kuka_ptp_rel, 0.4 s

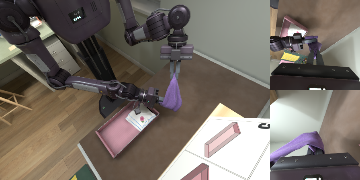R joints 3 9 -38 86 4 -6 92, 567 54 172, 83 52 -21, -10 -23 -97, 4. L joints 18 -6 -14 110 46 -111 94, 532 99 311, 32 -36 -88, 85 53 9, 8. Torso joints 825. Base. Camera 696 -196 736, -46 28 -84, 68 72 -14

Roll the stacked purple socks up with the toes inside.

R: PTP_REL {A1 -4.11, A2 -6.23, A3 8.65, A4 -0.12, A5 -6.92, A6 0.02, A7 21.62}
R: GRIP(0.0)
L: PTP_REL {A1 -1.05, A2 -0.39, A3 0.96, A4 -1.81, A5 -0.24, A6 0.40, A7 -1.40}
L: GRIP(7.0)
